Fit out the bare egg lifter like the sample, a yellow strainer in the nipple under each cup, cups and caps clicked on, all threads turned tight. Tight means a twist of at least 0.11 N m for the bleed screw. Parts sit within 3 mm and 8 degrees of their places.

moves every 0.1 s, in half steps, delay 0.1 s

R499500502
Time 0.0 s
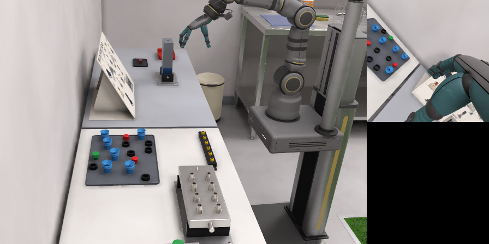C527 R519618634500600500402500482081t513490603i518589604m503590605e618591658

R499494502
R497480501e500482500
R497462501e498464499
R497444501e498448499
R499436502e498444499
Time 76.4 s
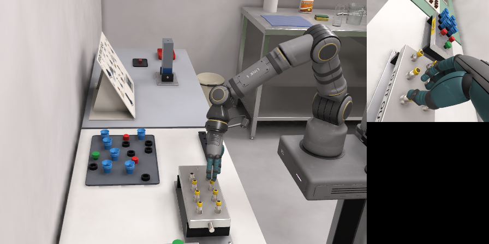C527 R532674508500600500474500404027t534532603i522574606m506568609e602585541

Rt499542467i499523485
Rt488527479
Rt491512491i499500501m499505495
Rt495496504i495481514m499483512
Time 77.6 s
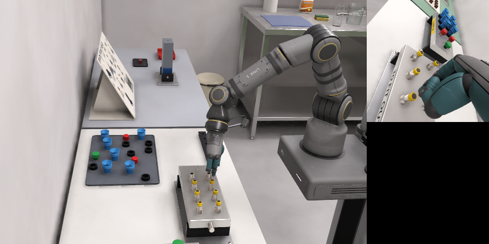C527 R532674508500600500474500404000t521540569i514543605m505537563e602585541

R497510503488500498500i500497499
R494514505480500496500
R494518506472500495500
R494516505474500496500
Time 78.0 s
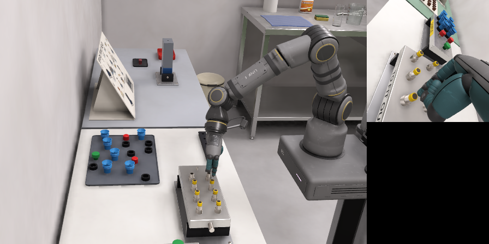C527 R532675508501600495474496404000t518537568i515539604m506537563e600586541

R497516503
R499514502
R499514502
R499514502
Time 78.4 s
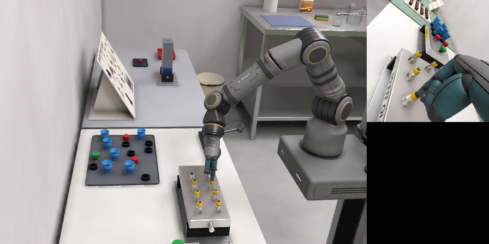C527 R531678508503599484474485405000t518537568i515539604m506537563e596588542

R499516504
R499520504
R501524504
R499526504
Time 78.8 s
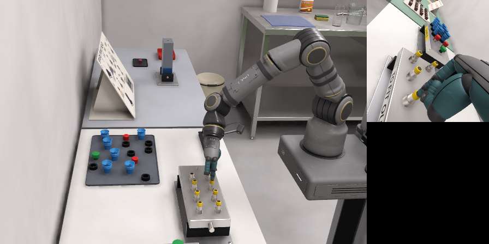C527 R531679508502599483474484405000t518537568i515539604m506537563e595588541

Ri500502501
R499526504
hold
Ri499503501
hold
R501524504
R499512504i499504501e501504490
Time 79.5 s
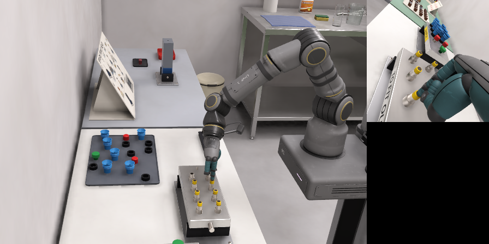C527 R531678508502598482474483405000t518537568i515539604m506537563e595588541

R500498500
R502486480i499504501
R503478457i499503501
R508482435i500502501
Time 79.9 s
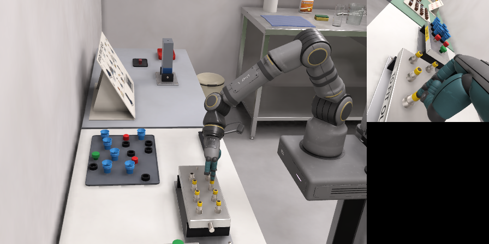C527 R532678507503599484473485405000t518537568i514540605m506537563e596588541

R509498427i500501500
R508510442i500499500
R504514468
R499514489
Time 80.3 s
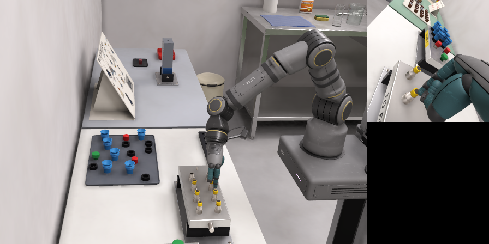C527 R533677496503599484474485405000t518537568i514541605m506537563e598588538

R497512501
R497514503
R496520505
R496526505
